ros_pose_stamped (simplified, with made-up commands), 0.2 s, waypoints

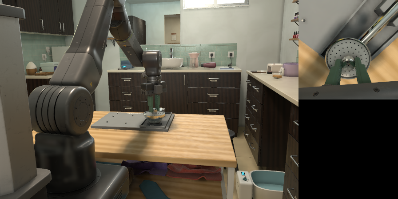R 624 -97 86, 0 -1 -100, 75 -66 1, 26. Base. Camera -459 -353 360, 95 24 -20, 24 -97 -2
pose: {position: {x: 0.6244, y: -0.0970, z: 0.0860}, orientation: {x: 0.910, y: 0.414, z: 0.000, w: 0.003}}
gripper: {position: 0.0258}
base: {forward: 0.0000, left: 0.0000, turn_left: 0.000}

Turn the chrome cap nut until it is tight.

pose: {position: {x: 0.6241, y: -0.0976, z: 0.0862}, orientation: {x: 0.910, y: 0.415, z: -0.003, w: -0.001}}
gripper: {position: 0.0448}
